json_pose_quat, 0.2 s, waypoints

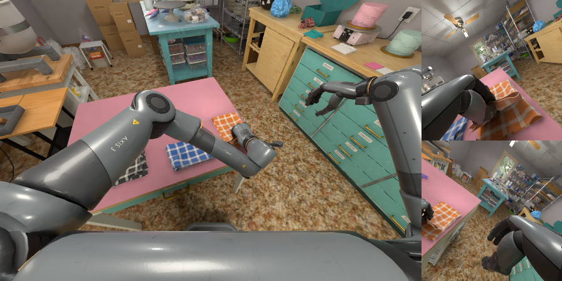R 532 -392 338, 13 9 -99, 94 29 15, 35, tips 17 21 123, 26 72 125, 6 73 125, -15 73 121. L 534 -140 166, 43 3 -90, -83 -37 -41, 0, tips 16 -45 121, 24 -56 124, 6 -56 124, -13 -51 121. Base. Head 0 54. Camera 123 0 695, 58 0 -81, 0 -100 0
{"right": {"position": [0.532, -0.392, 0.338], "rotation": [0.027, 0.590, 0.803, 0.074], "gripper": 0.035, "thumb": [0.017, 0.021, 0.123], "index": [0.026, 0.072, 0.125], "middle": [0.006, 0.073, 0.125], "ring": [-0.015, 0.073, 0.121]}, "left": {"position": [0.534, -0.140, 0.166], "rotation": [0.138, -0.810, 0.543, -0.174], "gripper": 0.000, "thumb": [0.016, -0.045, 0.121], "index": [0.024, -0.056, 0.124], "middle": [0.006, -0.056, 0.124], "ring": [-0.013, -0.051, 0.121]}, "base": [0.000, 0.000, 0.000], "head": [-0.001, 0.949]}

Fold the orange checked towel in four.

{"right": {"gripper": 0.036, "index": [0.026, 0.073, 0.124]}, "left": {"position": [0.529, -0.143, 0.156], "rotation": [0.162, -0.806, 0.540, -0.178], "thumb": [0.022, -0.070, 0.107], "index": [0.022, -0.037, 0.115], "middle": [0.006, -0.048, 0.120]}, "head": [-0.001, 0.946]}
